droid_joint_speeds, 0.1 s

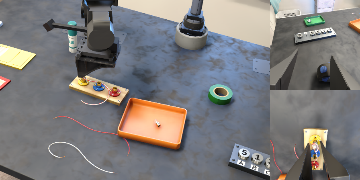R joints 21 1 120 58 91 -74, 312 -249 49, 1 -1 -100, -100 -9 -1, 25. L joints -54 -28 164 20 27 105, 297 334 105, 83 -37 -42, -48 -86 -19, 75. Camera 1079 53 705, -74 -15 -66, -25 97 6

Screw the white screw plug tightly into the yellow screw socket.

[0.00, -0.33, 0.33, -0.01, 0.00, -1.98, 0.71, 0.00, 0.00, 0.00, 0.00, 0.00, 0.00, 0.00]
